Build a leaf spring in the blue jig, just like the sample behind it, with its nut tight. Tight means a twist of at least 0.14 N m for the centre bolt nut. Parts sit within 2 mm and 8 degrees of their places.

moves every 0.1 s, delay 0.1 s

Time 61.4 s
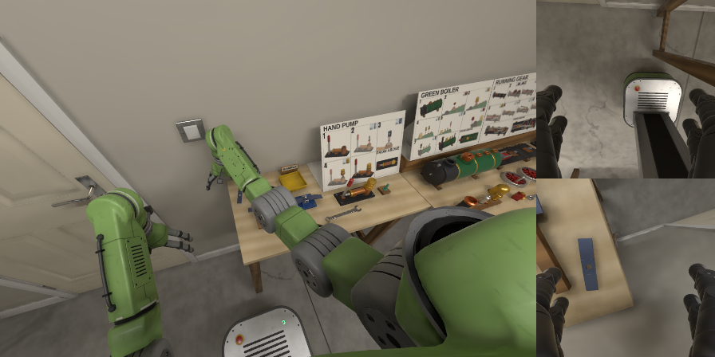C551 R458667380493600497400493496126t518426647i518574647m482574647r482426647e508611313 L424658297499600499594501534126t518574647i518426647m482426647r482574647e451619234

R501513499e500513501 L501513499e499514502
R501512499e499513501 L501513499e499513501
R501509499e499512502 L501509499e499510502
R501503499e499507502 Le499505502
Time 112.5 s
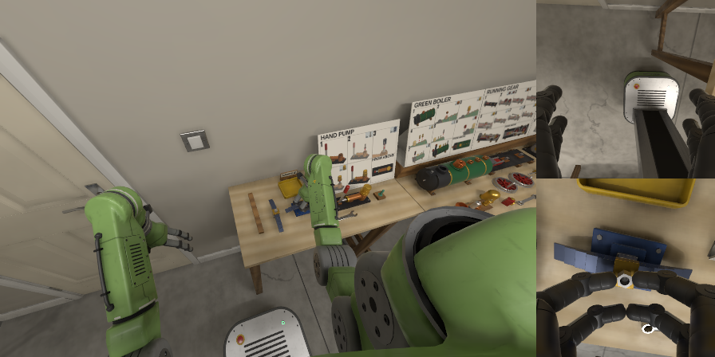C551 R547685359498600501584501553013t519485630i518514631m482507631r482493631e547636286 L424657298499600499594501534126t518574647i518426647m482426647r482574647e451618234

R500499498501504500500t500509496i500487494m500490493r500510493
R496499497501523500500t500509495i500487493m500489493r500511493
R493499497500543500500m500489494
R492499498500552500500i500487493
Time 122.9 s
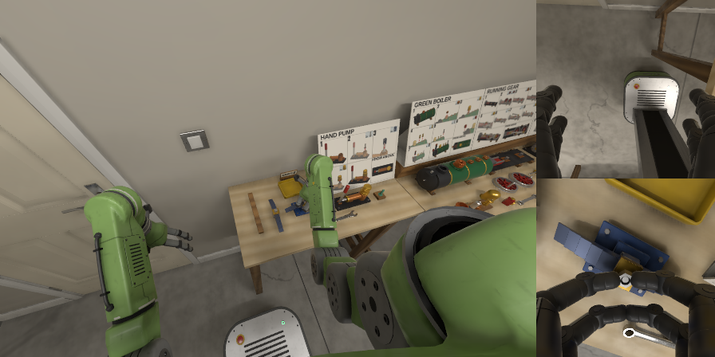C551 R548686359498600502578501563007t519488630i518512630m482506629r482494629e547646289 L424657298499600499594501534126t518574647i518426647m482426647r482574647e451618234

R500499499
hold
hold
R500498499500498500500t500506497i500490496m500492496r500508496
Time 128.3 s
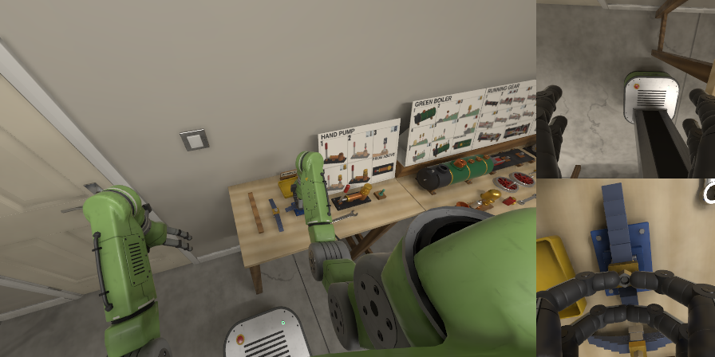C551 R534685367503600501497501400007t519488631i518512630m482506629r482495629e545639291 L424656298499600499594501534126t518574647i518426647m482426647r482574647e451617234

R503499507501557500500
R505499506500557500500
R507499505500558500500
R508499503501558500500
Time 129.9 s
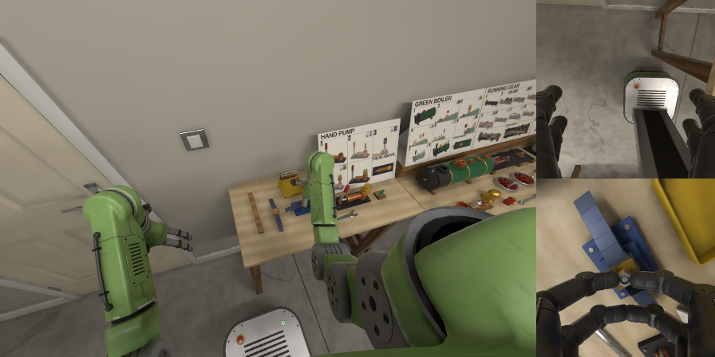C551 R551685363497600500540501591007t519488631i518512631m482506629r482495629e547645290 L424656298499600499594501534126t518574647i518426647m482426647r482574647e451617234

R495499493500554500500
R496499496500534500500
R499499498
hold
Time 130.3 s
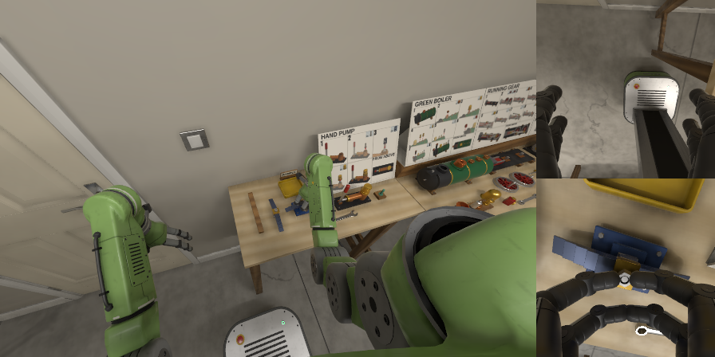C551 R548685359498600502580500559007t519488631i518512631m482506629r482495629e547646289 L424656298499600499594501534126t518574647i518426647m482426647r482574647e451617234

R500499499500500501500
hold
hold
R500499499500498500500t500506496i500490494m500492496r500508495
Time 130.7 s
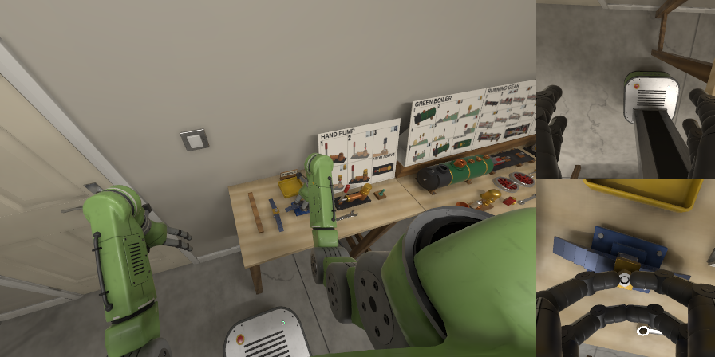C551 R548685359497600501581501559007t519488631i518512631m482506629r482495629e547646289 L424656298499600499594501534126t518574647i518426647m482426647r482574647e451617234

R500499499500497500500t500502499i500496499m500497499r500503499
R500499499500497500500t500499500i500501500m500501500r500499500
R501499500500493500500t500499500
R502499501500473500500t500498499i500502499m500502499r500498499
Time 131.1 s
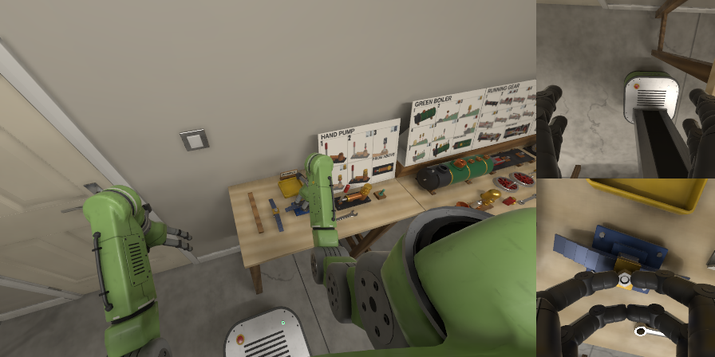C551 R548685360497600501576501565010t519486631i518513631m482508630r482494630e547646289 L424656298499600499594501534126t518574647i518426647m482426647r482574647e451617234

R504499504500453500500t500498499i500502499m500502499r500498499
R504499506500444500500t500495499i500505499m500507500r500493500
R502499508500442500500t500496500i500506500m500508501r500490501
R500499508501442500500i500505500m500507501
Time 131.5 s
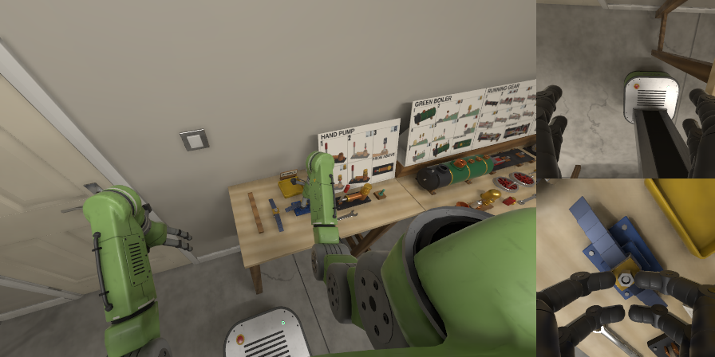C551 R551685365497600499507502600019t519482630i518518630m482513629r482488630e547644292 L424656298499600499594501534126t518574647i518426647m482426647r482574647e451617234

R499499508501442500500i500501500m500505501
R497499507500442499500t499501500i500498500
R495498506500442500500i500498500r500499500
R494499505500443500500
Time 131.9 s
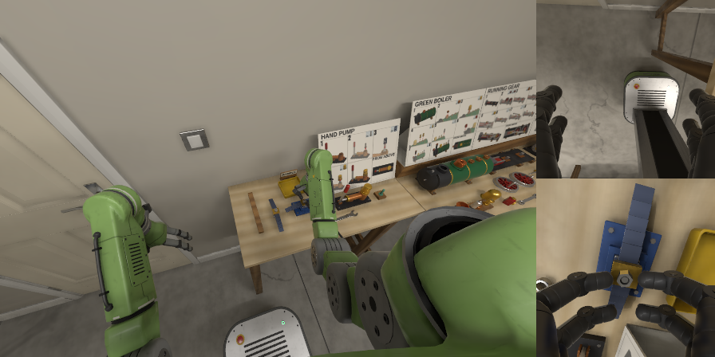C551 R549684372499600497428501569020t518482630i518518631m482518630r482483630e547642295 L424656298499600499594501534126t518574647i518426647m482426647r482574647e451617234

R493499503500443500500
R491498501500442500500
R491499500501442500500
R491500497500442500500
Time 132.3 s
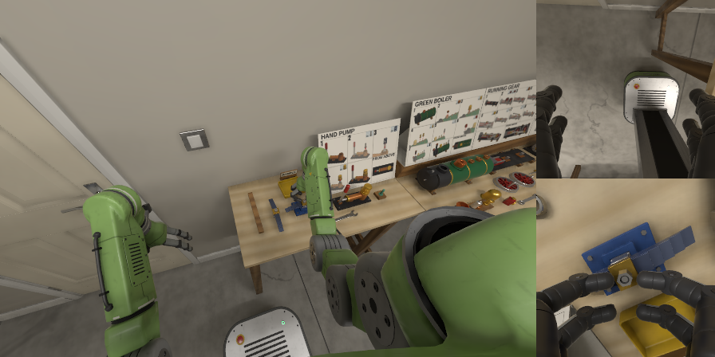C551 R542684375502600498401501488019t518482630i518518631m482518630r482483630e546640295 L424656298499600499594501534126t518574647i518426647m482426647r482574647e451617234

R492500495500442500500
R493499494500442500500
R494499493500443500500
R495500492500443500500
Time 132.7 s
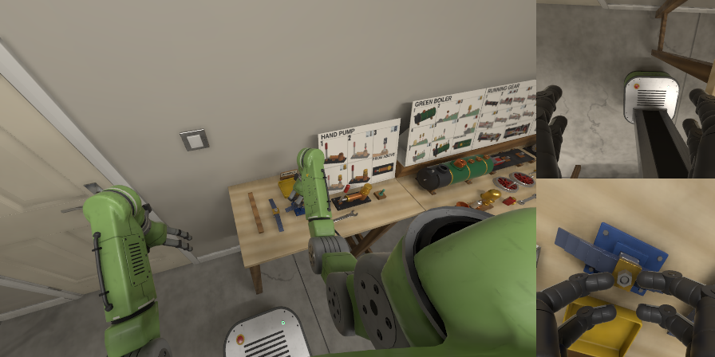C551 R536684371503600500446501416019t518482630i518518631m482518630r482483630e545639293 L424656298499600499594501534126t518574647i518426647m482426647r482574647e451617234

R497500491500442500500
R499499490500442500500
R501499490500442500500e501502491
R503499491500442500500
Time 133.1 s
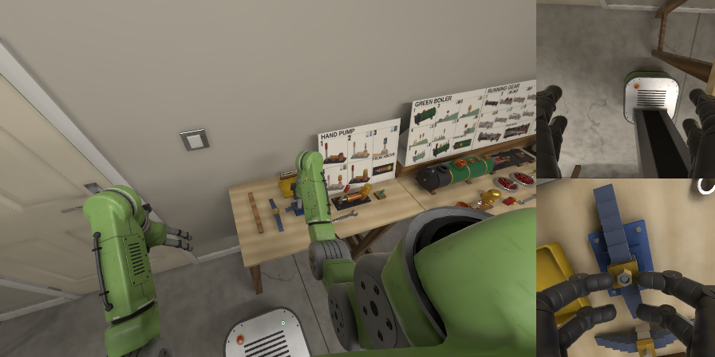C551 R534684363502600502531501405019t518482630i518518631m482518630r482483630e545639290 L424656298499600499594501534126t518574647i518426647m482426647r482574647e451617234

R505499492500442500500
R507499493500442500500
R507500494500447500500
R504500496500467500500
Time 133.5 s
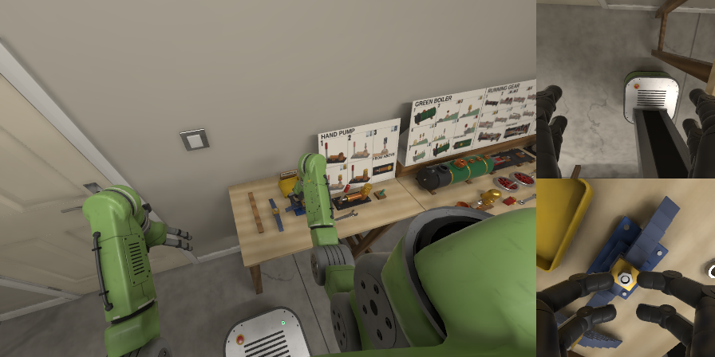C551 R539684358500600503592501461019t518482630i518518631m482518630r482483630e546637287 L424656298499600499594501534126t518574647i518426647m482426647r482574647e451617234

R502499498500488500500
hold
hold
R499500500500505500500t500503500i500497500m500498500r500502500
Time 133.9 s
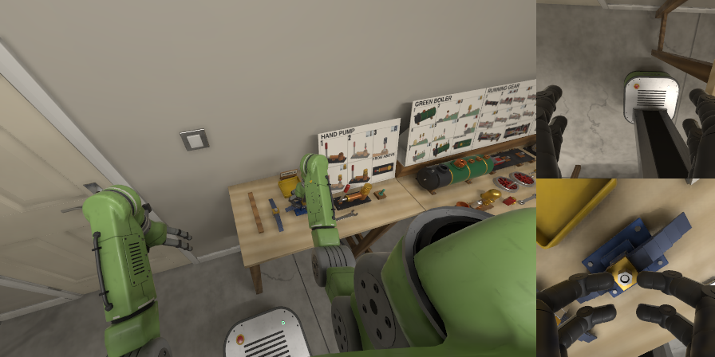C551 R540684358499600503596501471019t518482630i518518631m482518630r482483630e546637286 L424656298499600499594501534126t518574647i518426647m482426647r482574647e451617234

R498501500500508500500t500505500i500495500m500496500r500505500
Ri500495500
R500499499501502500500t500503500i500495500m500496500r500505500
Rt500503500i500499500m500496500r500505500
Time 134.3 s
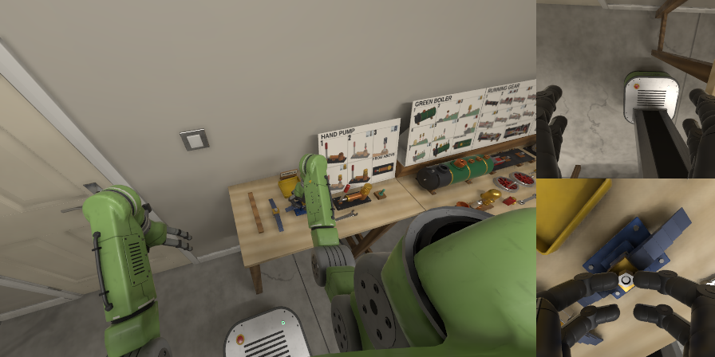C551 R539685358500600503593501464011t518487631i518514631m482514630r482487630e546637286 L424656298499600499594501534126t518574647i518426647m482426647r482574647e451617234

R500499498500500500500t500498500i500500499m500496500r500505500
Rm500496500r500505500
R500500499m500496500r500505500
Rm500496500r500504500
